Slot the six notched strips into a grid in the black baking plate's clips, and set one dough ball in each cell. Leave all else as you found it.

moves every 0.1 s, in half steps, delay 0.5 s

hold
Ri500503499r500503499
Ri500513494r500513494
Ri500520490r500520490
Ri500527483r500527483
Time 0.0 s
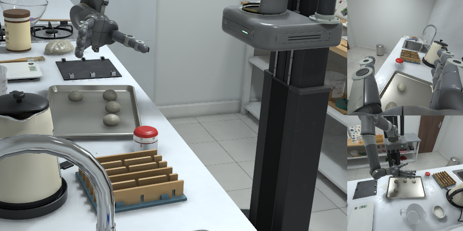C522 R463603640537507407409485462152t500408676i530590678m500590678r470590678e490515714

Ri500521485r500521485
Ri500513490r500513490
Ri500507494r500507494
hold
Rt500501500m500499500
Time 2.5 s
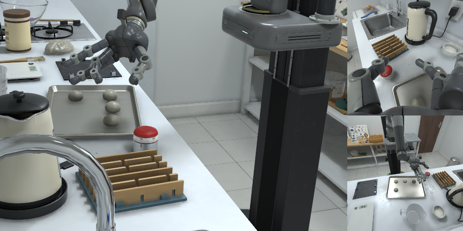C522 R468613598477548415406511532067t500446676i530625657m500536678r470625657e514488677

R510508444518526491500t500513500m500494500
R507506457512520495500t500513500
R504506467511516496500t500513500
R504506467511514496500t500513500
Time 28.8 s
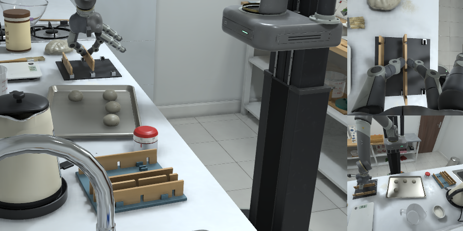C522 R431639750494589545596492527000t500489675i530625657m500512677r470625657e499502714

R496504502497504485500
R497506500498502493500
R501506498
R502508501
R499508502
R499508502
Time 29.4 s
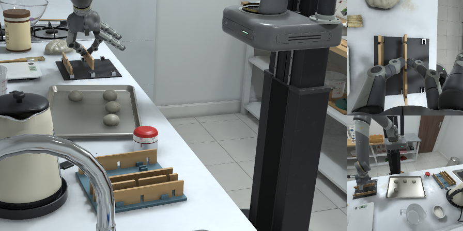C522 R431639750501590544596486526000t500489675i530625657m500512677r470625657e497505716

R499508502
R500506503
R500508500502500501500
R501510498503500503500
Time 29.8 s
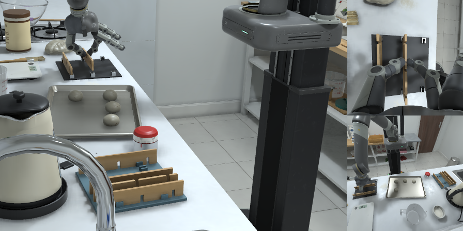C522 R430641750504590543595483525000t500489675i530625657m500512677r470625657e496507717

R501510498506500502500
R500510497507500501500
R500506497504500501500
hold
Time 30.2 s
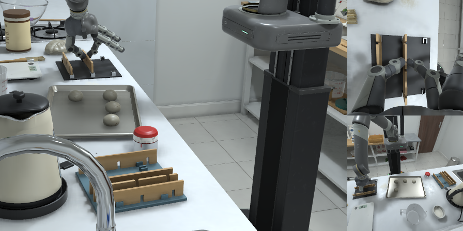C522 R430642750504590543595483525000t500489675i530625657m500512677r470625657e495508717

hold
hold
hold
Rt500493498m500505499
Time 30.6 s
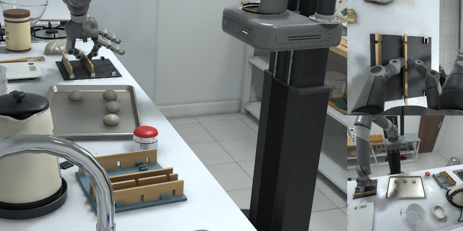C522 R430645750503588547596484524000t500489675i530625657m500513677r470625657e494510714

hold
Rt500493498m500505499
Rt500490500m500507500
Rt500491502m500506501
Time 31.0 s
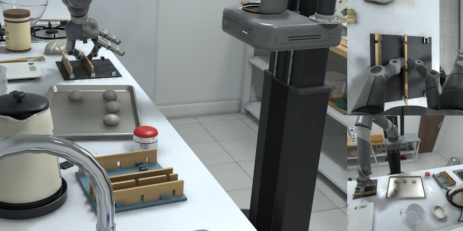C522 R430645750503588547596484524000t500489675i530625657m500513677r470625657e494510714

Rt500494503
Rm500502501
hold
Rm500500501
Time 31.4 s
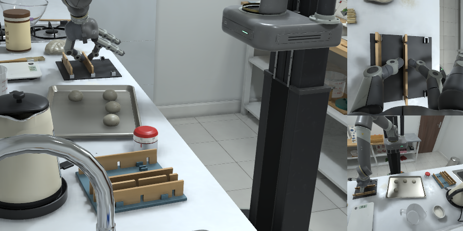C522 R430645750503588547596484524010t500483673i530625657m500517676r470625657e494510714

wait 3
R500482500t500504500m500496500
R501462498t500505500m500495500
R504436493t500505500m500495500
R507424480500498500500t500505500m500495500
R515438448498490499500t500505500m500495500
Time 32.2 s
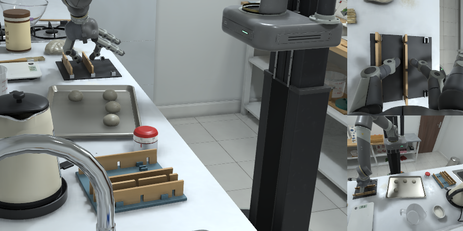C522 R430645750503588547596484524024t500475676i530625657m500523678r470625657e494510714

R527464418500482497500t500502499i500499501m500496498r500499501
R529484402498478499500t500508497i500496503m500487495r500496503
R529494397498478499500t500502499i500499501m500496498r500499501
R530500398498478499500t500507498i500496503m500490497r500496503
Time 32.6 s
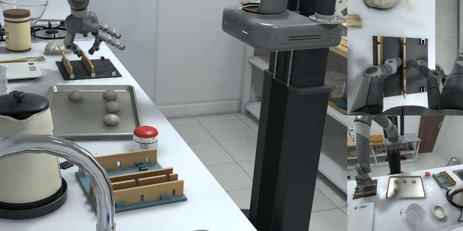C522 R430637749503588547596484525016t500479676i530625657m500518678r470625657e497504714

R529500399497478497500t500510496i500492506m500486494r500492506
R529500399497478497500
R531500401498480499500t500497502i500506495m500507503r500506495
R530500398498478499500t500496502m500508503
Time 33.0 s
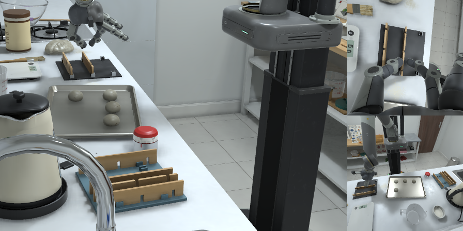C522 R435628733497589546592484536004t500484675i530623658m500511676r470623658e505494707

R530500398497478497500i500507494r500507494
R530500398497478497500
R529500399498480499500
R530500398498480499500t500500501
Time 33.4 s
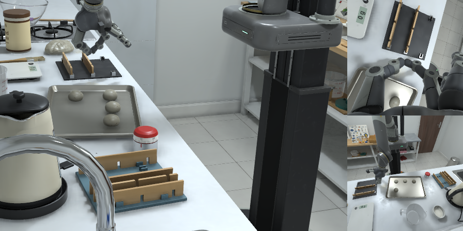C522 R441627711490589544584484552000t500488674i530616664m500506675r470616664e509490698

R530500398497478497500e506500471
R529500399497478497500e505502473
R528502401497478500500e504504467
R529502399497478500500t500500499
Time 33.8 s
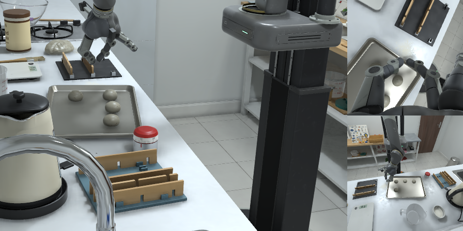C522 R447627688484590540574484565006t500484676i530624657m500513678r470624657e512487690

R530500398497478497500
R529498399497478497500
R529500399497478500500
R531500401497478500500
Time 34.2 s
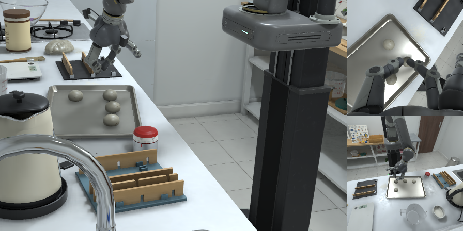C522 R454627665479591536562484577006t500484676i530624657m500513678r470624657e514487682

R530500398498478499500
R528500401498478499500
R529500399496478499500
R529498399496478499500
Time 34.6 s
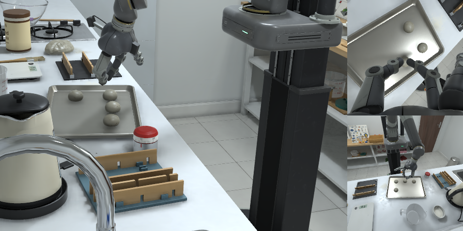C522 R460627643474592530548485586006t500484676i530624657m500513678r470624657e515489674

R531500401497478500500
R529500399497478500500
R529500399497478497500
R529500399496478499500
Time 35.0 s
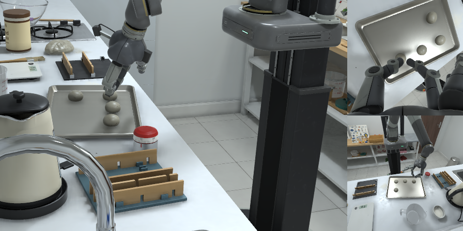C522 R466628620469592525533486593006t500484675i530624657m500513678r470624657e515492665

R528500401497478500500
R529500399497478500500
R529500399496478499500e501538459
R528500401496478499500e502540460
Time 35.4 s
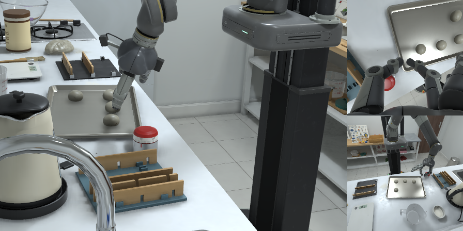C522 R472627598466592518517487598006t500484675i530624657m500513678r470624657e516497656

R528498401497478500500e507542457
R529500399497478500500
R529500399496478499500
R528502401496478499500
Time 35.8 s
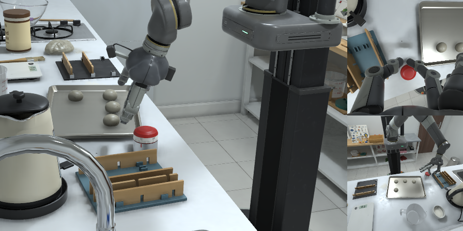C522 R479627575465593511500488599006t500484675i530624657m500513678r470624657e517504646

R528506404494478501500
R524524418496482502500
R517540439497486500500
R508544465
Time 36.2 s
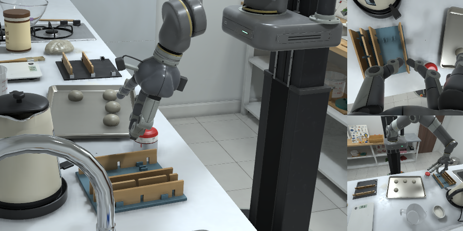C522 R485627553465594504484490598006t500484675i530624657m500513678r470624657e518514636

R500536487
R498518499
R500506503
hold
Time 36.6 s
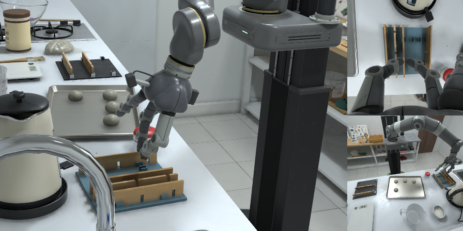C522 R491630532465594497469491595006t500484675i530624657m500513678r470624657e522527625

hold
hold
R500512500
R502522501
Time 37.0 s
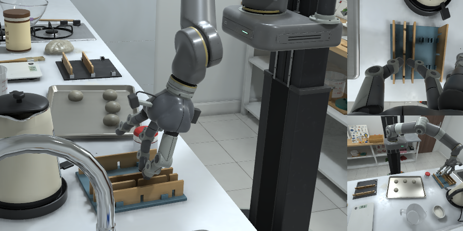C522 R492637527466594496466492594006t500484675i530624657m500513678r470624657e523534621

R500524503
R499518502
R499516502
R500514500
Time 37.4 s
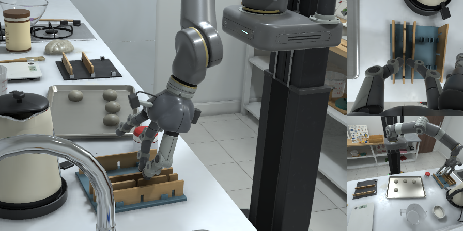C522 R492638527466594495466492594006t500484675i530624657m500513678r470624657e523534621

hold
hold
Rt500504501m500489496
Rt500507501m500489495
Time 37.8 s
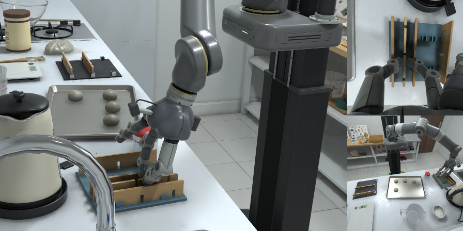C522 R492642528466594495466492594006t500484675i530624657m500513678r470624657e523536621

hold
Rt500509500
Rt500510497
Rt500511495
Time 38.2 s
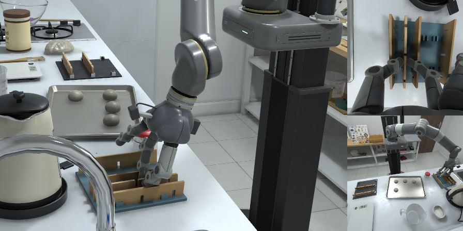C522 R492644527466594495466492594005t500484675i530624657m500513677r470624657e523537620

Rt500509494
Rt500505495
hold
hold
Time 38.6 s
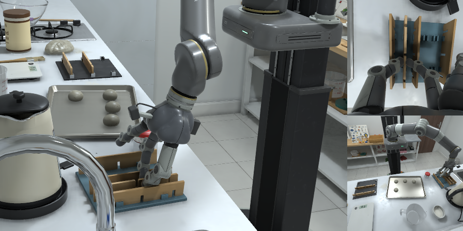C522 R492644527466594495466493594001t500486678i530624657m500511677r470624657e523537620

hold
hold
R500490500
R500476500
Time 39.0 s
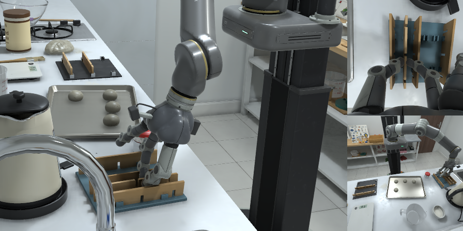C522 R492644527466594495466492594001t500487677i530624657m500511676r470624657e523537620

R500460500
R499448504
R496432517
R493424536500504500500
R489438564500514500500
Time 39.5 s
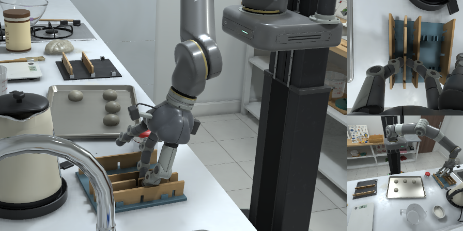C522 R492643528466594495466492594001t500486676i530624657m500511676r470624657e523537620

R484464588500522500500
R481482598501524498500
R478488601501524498500
R478490604503524500500
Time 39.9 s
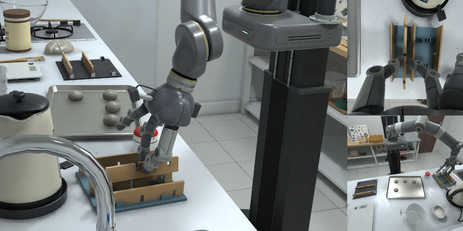C522 R492632529465594495466492594001t500486676i530624657m500511676r470624657e522529624

R480492603503524500500
R481492601503522497500
R480492603503522497500
R478490604501524498500
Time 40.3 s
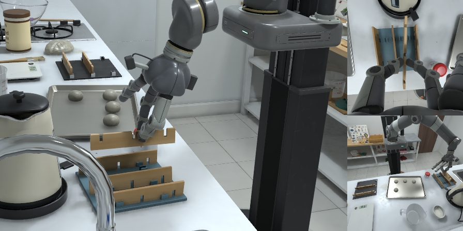C522 R489623546465594498479494597001t500486676i530624657m500511676r470624657e519513635

R480490603503522500500
R480492603503522500500
R480494603501524498500
R480494603501524498500
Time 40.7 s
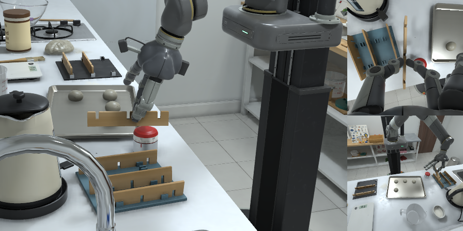C522 R484621569465594505496493600001t500486676i530624657m500511676r470624657e519501647

R480494603501522498500
R481496601501522498500
R480496603503522500500
R478496601503522500500
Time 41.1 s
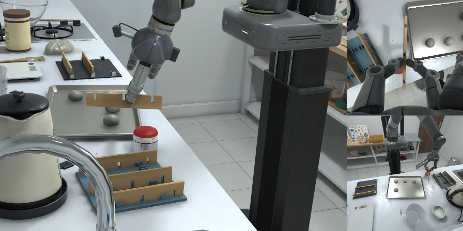C522 R480619591467594511512493599001t500486676i530624657m500511676r470624657e520491659

R478498601501522498500
R480500603501522498500e505484544
R480500603501522498500e505486544
R480500603500522500500e508488538
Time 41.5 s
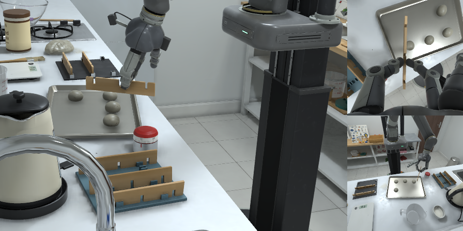C522 R476618614470594516529494595001t500486676i530624657m500511676r470624657e523484669

R479502600502522501500e507490535
R481502601503522500500
R478504601501524498500
R480504603500524500500
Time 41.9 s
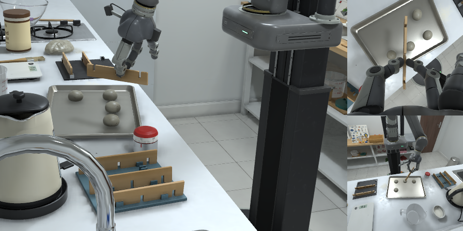C522 R472617637473594521545493589001t500486676i530624657m500511676r470624657e526479679

R481506601500522500500
R481506601503522500500
R479508600503522500500
R479508600500522500500
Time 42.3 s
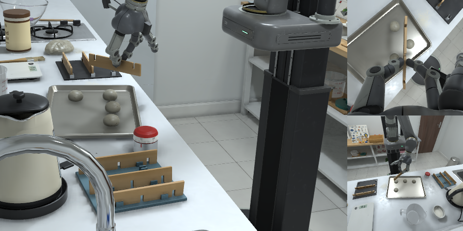C522 R467618659477594526559493580001t500486676i530624657m500511676r470624657e527477687

R480508603500522500500
R480508603500522500500
R479508600502522501500
R478508601502522501500
